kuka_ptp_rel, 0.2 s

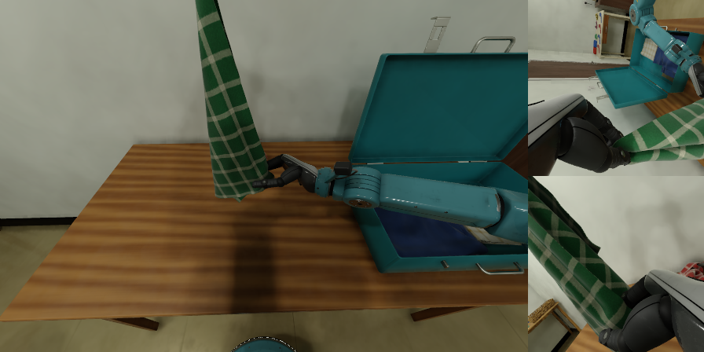R joints 78 48 -90 115 48 -2 105, 461 17 248, -26 94 -20, 96 27 -1, 4, tips 15 34 124, 21 53 126, 4 54 125. L joints 117 20 -38 87 82 -99 -34, 498 77 592, 67 2 -75, -3 100 0, 0, tips 14 -40 125, 21 -51 126, 4 -50 125. Torso joints 264. Base. Head 0 46. Camera 166 0 560, 70 0 -72, 0 -100 0

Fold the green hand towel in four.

R: GRIP(4.4)
L: GRIP(0.3)
